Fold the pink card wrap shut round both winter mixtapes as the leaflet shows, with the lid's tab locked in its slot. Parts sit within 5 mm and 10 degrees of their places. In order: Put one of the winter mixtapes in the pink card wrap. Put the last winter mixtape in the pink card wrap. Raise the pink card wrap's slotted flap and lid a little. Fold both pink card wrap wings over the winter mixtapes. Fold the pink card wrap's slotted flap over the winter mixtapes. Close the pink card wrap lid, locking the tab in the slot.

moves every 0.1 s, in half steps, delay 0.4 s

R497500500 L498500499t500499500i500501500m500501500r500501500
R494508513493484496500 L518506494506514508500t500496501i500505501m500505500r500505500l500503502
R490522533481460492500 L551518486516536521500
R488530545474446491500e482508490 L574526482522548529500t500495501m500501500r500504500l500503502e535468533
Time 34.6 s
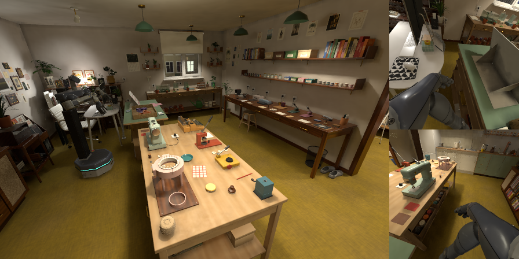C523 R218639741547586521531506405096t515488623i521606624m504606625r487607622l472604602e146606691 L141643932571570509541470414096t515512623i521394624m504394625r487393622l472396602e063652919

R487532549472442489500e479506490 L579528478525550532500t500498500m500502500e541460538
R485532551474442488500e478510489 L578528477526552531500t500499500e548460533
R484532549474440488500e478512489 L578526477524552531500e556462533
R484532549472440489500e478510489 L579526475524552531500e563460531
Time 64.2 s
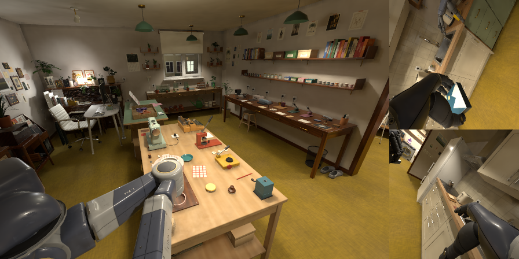C523 R461627168542591494590458486096t515488623i521606624m504606625r487607622l472604602e352567137 L499627248534594501498500600065t515492624i521412625m505412626r487418621l472416609e478580352

hold
hold
hold
hold
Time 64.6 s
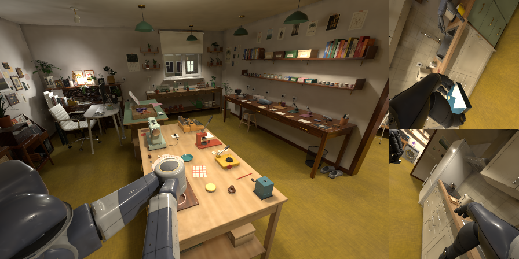C523 R466627169542591495590458489096t515488623i521606624m504606625r487607622l472604602e356567135 L502627249534594502495500600065t515492624i521412625m505412626r487418621l472416609e479580352

hold
hold
hold
hold
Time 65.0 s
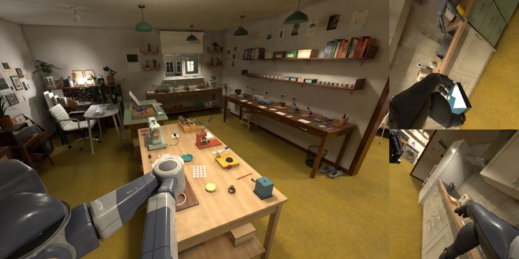C523 R466627169542591495590458489096t515488623i521606624m504606625r487607622l472604602e357567135 L502627249534594502495500600065t515492624i521412625m505412626r487418621l472416609e479580352

Lt502481499m499508499 B501500501
B505500505
B511501511
B517502518
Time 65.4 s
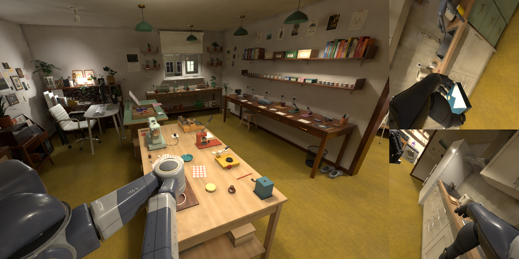C523 R466627169542591495590458489096t515488623i521606624m504606625r487607622l472604602e357567135 L502627249534594502495500600065t515492624i521412625m505412626r487418621l472416609e479580352

B523502524
Lt499481498m500507499 B529503530
B535504535
B539504541
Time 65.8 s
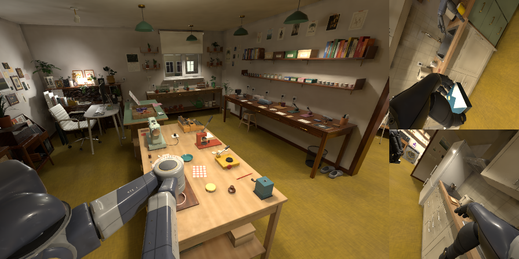C523 R471627169542590496590457491096t515488623i521606624m504606625r487607622l472604602e365567133 L504626250535594503493500600065t517492625i521412625m504412626r487418621l472416609e480580353

B543504545
B547505549
B551506553
B554507556
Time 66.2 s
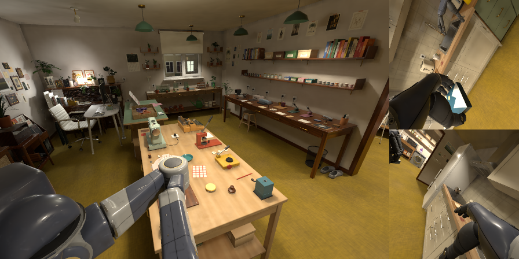C523 R493627174542591500591458500096t515488623i521606624m504606625r487607622l472604602e393567126 L518627258534594506483500599065t516492624i521412625m504412626r487418621l472416609e484580358

B556507558
B557507559
B557507559
Lt498481498 B557508559
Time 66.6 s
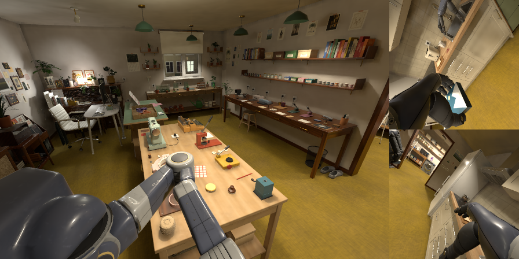C523 R526627185542591507590458514096t515488623i521606624m504606625r487607622l472604602e436567123 L538627272533594511468500595065t516492624i521412625m504412626r487418621l472416609e489580366

B556508559
B555507558
B553506555
B550506552
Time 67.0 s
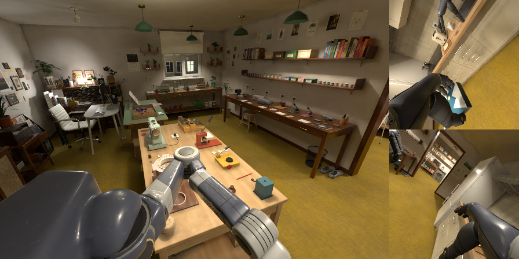C523 R562627205540591514586458530096t515488623i521606624m504606625r487607622l472604602e485567127 L558627292530594517451500587065t516492624i521412625m504412626r487418621l472416609e492580376

B546505548
B542505544
B538504539
B533503534
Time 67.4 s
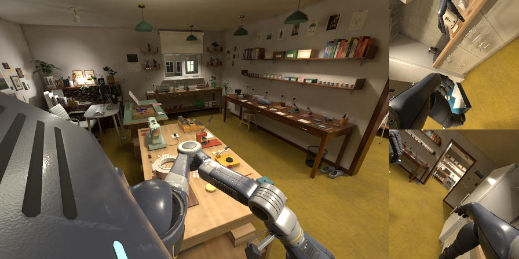C523 R593627230537591521579458544096t515488623i521606624m504606625r487607622l472604602e530567139 L574627315526594522437500577065t515492624i521412625m504412626r487418621l472416609e494580385

B528503529
B522502523
B516501516
B509501510
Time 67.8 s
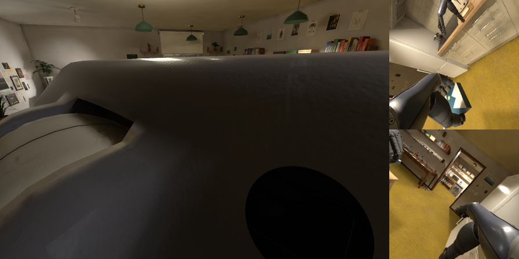C523 R612627252534591525572458554096t515488623i521606624m504606625r487607622l472604602e560567153 L582627334523594525427500568065t515492624i521412625m504412626r487418621l472416609e494580392

hold
B502500500
Lt501481499r501501501 B506499500
B510500500
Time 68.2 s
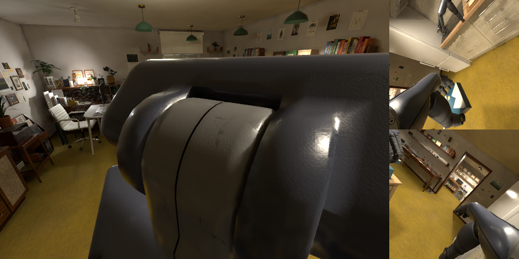C523 R621627263532591527569458559096t515488623i521606624m504606625r487607622l472604602e572567160 L586627344522594526423500564065t515492624i521412625m504412626r487418621l472416609e493580396

B514500500
B517500500
B521499501
B525500501
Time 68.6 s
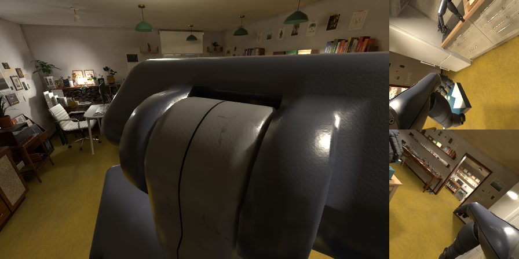C523 R621626264532590528568457559096t515488623i521606624m504606625r487607622l472604602e575567161 L586626344522594527423500563065t515492624i521412625m504412626r488418622l472416609e496580396

B528500501
B531499501
B534499502
B538500502
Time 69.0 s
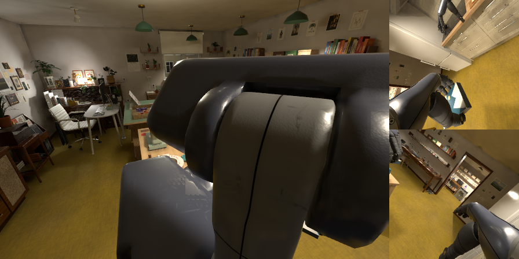C523 R630627267532591528569458559096t515488623i521606624m504606625r487607622l472604602e584567164 L595627347522594527422500563065t515492625i521412625m504412626r488418622l472416609e504580399

B541500501
B543499501
B545499502
B548499502
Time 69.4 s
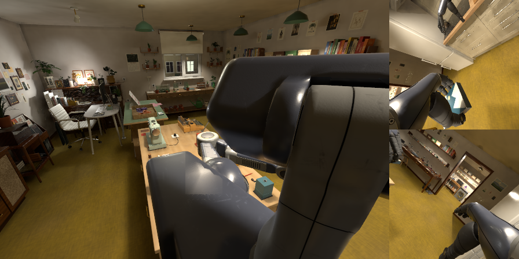C523 R644627273532591528568458560096t515488623i521606624m504606625r487607622l472604602e599567170 L608627353522594527422500563065t515492625i521412625m504412626r488418622l472416609e518580405

B551499502
B553500502
B554500502
B556499502
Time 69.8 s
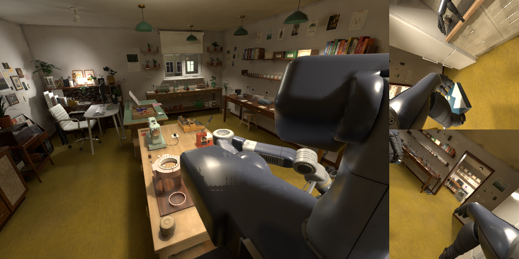C523 R662627280532591528568458560096t515488623i521606624m504606625r487607622l472604602e618567177 L626627360521594527422500562065t515492625i521412625m504412626r488418622l472416609e536580412

B557499502
B558499502
Lt501481498m501508499r499502500 B559499502
B560499502
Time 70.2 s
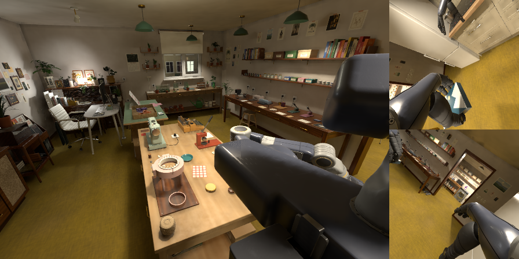C523 R685627290532591528568458560096t515488623i521606624m504606625r487607622l472604602e641567186 L648627369521594527422500562065t515492625i521412625m504412626r488418622l472416609e558580420

B560500502
B561500502
B561499502
B560499502
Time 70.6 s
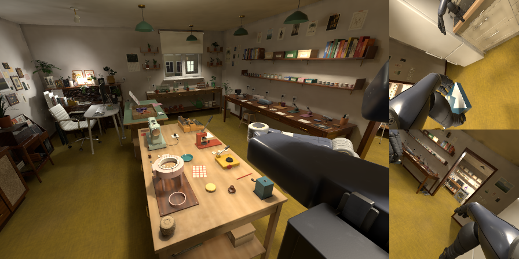C523 R709627299531591528567458561096t515488623i521606624m504606625r487607622l472604602e666567196 L671627379521594527421500561065t515492624i521412625m504412626r488418622l472416609e582580430

B559499502
B558499502
B557499502
B556500502
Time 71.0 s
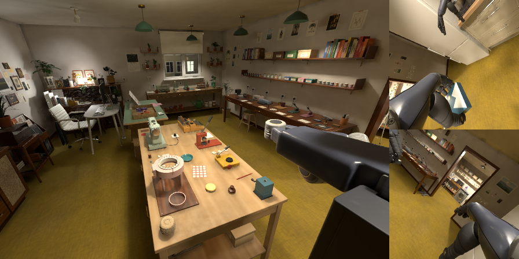C523 R734627311531591528567458561096t515488623i521606624m504606625r487607622l472604602e692567207 L696627390521594527421500561065t516492624i521412625m505412626r487418622l472416609e606580440

B555500502
B553499502
B551499502
B549499502
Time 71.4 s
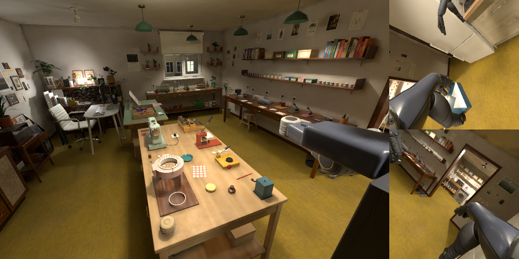C523 R758627321531591529566458562096t515488623i521606624m504606625r487607622l472604602e716567217 L720627399521594527420500560065t516492624i521412625m505412626r487418622l472416609e629580449

B547499502
B544499502
B541500501
B538500501
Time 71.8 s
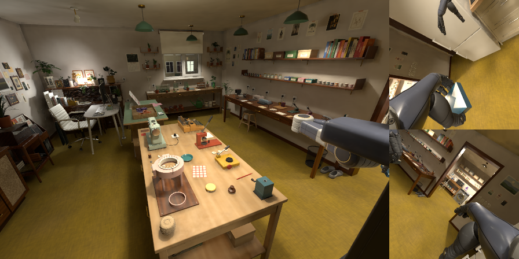C523 R780627331531591529566458562096t515488623i521606624m504606625r487607622l472604602e738567226 L741627409520594528420500560065t516492624i521412625m505412626r487418622l472416609e649580458

B535500501
B532499501
B529499501
B525500501
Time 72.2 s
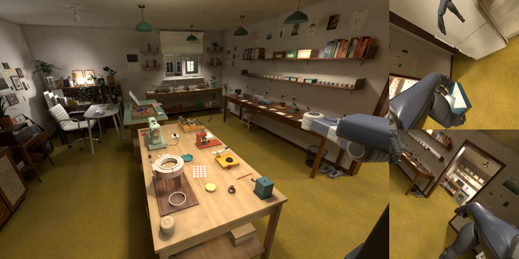C523 R798627338531591529566458562096t515488623i521606624m504606625r487607622l472604602e756567233 L758627417520594528420500560065t516492624i521412625m505412626r487418622l472416609e666580465

B522500501
B518500501
B514500501
B511500500
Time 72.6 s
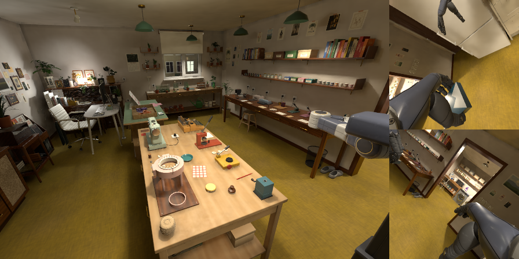C523 R810627344531591529566458563096t515488623i521606624m504606625r487607622l472604602e768567239 L771627422520594528420500559065t516492624i521412625m505412626r487418622l472416609e677580470

B507500500
hold
B502500501
B504499503
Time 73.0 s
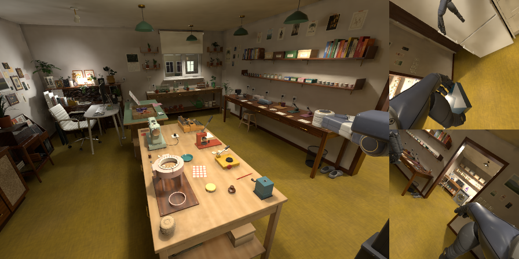C523 R817627348530591529565458563096t515488623i521606624m504606625r487607622l472604602e775567241 L777627426520594528419500559065t516492624i521412625m505412626r487418622l472416609e683580473

B507499506
B510500509
B514500511
B517499514
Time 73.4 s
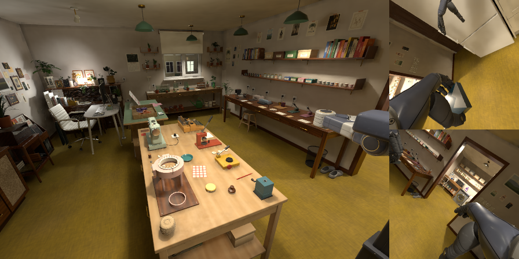C523 R818627348531591529565458563096t515488623i521606624m504606625r487607622l472604602e777567242 L778627426520594528419500559065t516492624i521412625m505412626r487418622l472416609e684580473

B520499516
B523499519
B525499521
B528499524
